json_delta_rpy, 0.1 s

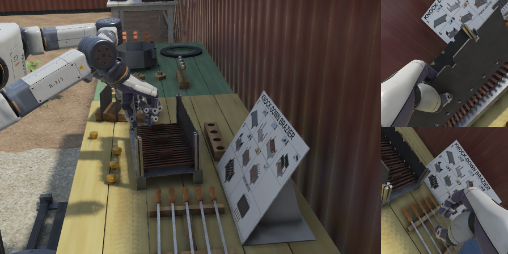R 501 -379 293, 0 0 -100, 90 43 0, 24, tips 15 27 124, 24 66 125, 6 66 125, -10 40 66, -21 39 60. L 478 -35 192, 18 6 -98, -97 19 -16, 0, tips 16 -40 123, 21 -53 126, 5 -50 125, -12 -47 121, -27 -49 109. Base. Camera 501 -1454 732, 11 91 -39, 99 -12 -2

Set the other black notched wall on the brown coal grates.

{"left": {"position": {"x": 0.2, "y": -0.3, "z": -12.7}}}
